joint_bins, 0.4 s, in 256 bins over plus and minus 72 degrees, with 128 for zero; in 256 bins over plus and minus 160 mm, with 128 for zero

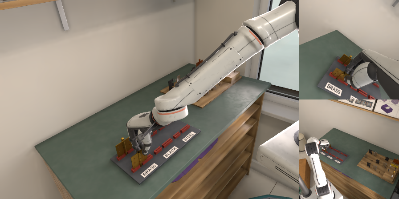R joints -66 26 102 -68 46 83, 421 547 86, 7 2 -100, 98 21 7, 1, tips 20 54 176, 33 76 178, 8 77 178, -15 61 80, -31 59 72. Torso joints 526. Base. Camera -154 782 671, 76 -39 -51, -51 -85 -11

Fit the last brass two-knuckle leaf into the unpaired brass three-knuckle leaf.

128 126 127 130 130 123 40 129 119 128 128 138 128 128 137 128 128 124 132 127 126 132 128 128 128 128
